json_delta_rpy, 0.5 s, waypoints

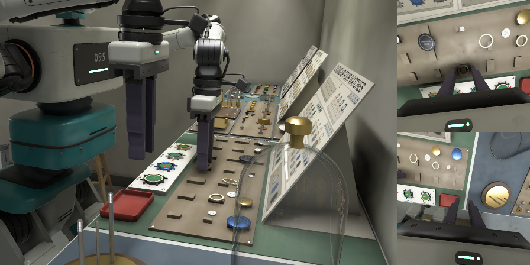R 419 -317 143, 0 0 -100, 8 -100 0, 29. L 436 -10 20, 0 0 -100, 8 -100 0, 44. Base. Camera 675 -837 332, -29 92 -27, 95 31 4

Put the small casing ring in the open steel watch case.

{"left": {"position": {"x": 0.0, "y": 0.0, "z": -0.1}, "rotation": {"roll": 0.0, "pitch": 0.0, "yaw": 0.5}, "grip": 0.16}, "base": {"forward": 0.1, "left": -0.1, "turn_left": 0.0}}
